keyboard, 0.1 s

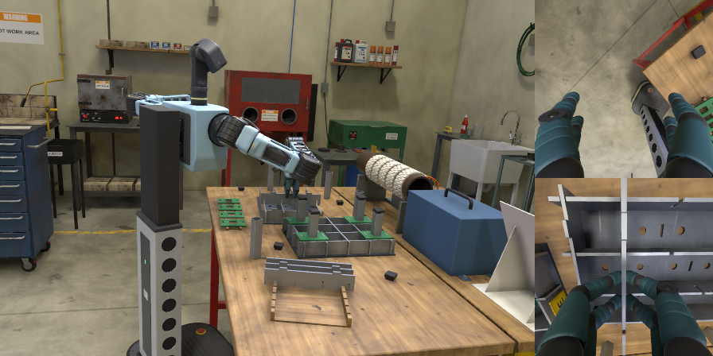R 130 518 1721, 0 100 3, -9 -3 100, 0, tips 18 -7 130, 19 7 130, -19 7 130, -19 -8 130. L -357 387 2138, 0 100 0, 85 0 -52, 112, tips 19 66 131, 19 -66 131, -19 -66 131, -19 66 131. Base. Camera 619, 1 25 97, 100 -6 0

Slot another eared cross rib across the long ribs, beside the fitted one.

R> f5
